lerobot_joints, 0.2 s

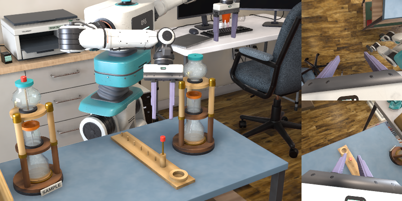R joints 129 69 -126 115 -106 96 110, 438 -463 201, 17 -47 -87, -93 -36 1, 43. L joints 118 71 -98 105 -76 106 2, 400 380 258, 0 1 -100, -54 -84 0, 100. Torso joints 392. Base. Camera 950 -1609 779, -40 83 -39, 90 43 -2
{"right_j1.pos": 128.9, "right_j2.pos": 69.0, "right_j3.pos": -126.3, "right_j4.pos": 114.9, "right_j5.pos": -105.7, "right_j6.pos": 95.9, "right_j7.pos": 109.9, "right_grip.pos": 34, "left_j1.pos": 118.4, "left_j2.pos": 71.3, "left_j3.pos": -98.0, "left_j4.pos": 105.1, "left_j5.pos": -76.2, "left_j6.pos": 106.2, "left_j7.pos": 2.2, "left_grip.pos": 78, "t1.pos": 391.6, "forward.pos": 0.0, "left.pos": 0.0, "turn_left.pos": 0.0}

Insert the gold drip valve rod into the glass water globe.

{"right_j1.pos": 122.5, "right_j2.pos": 70.6, "right_j3.pos": -124.6, "right_j4.pos": 115.9, "right_j5.pos": -110.0, "right_j6.pos": 93.5, "right_j7.pos": 111.8, "right_grip.pos": 34, "left_j1.pos": 118.4, "left_j2.pos": 71.3, "left_j3.pos": -98.0, "left_j4.pos": 105.1, "left_j5.pos": -76.2, "left_j6.pos": 106.2, "left_j7.pos": 2.2, "left_grip.pos": 78, "t1.pos": 391.2, "forward.pos": 0.0, "left.pos": 0.0, "turn_left.pos": 0.0}
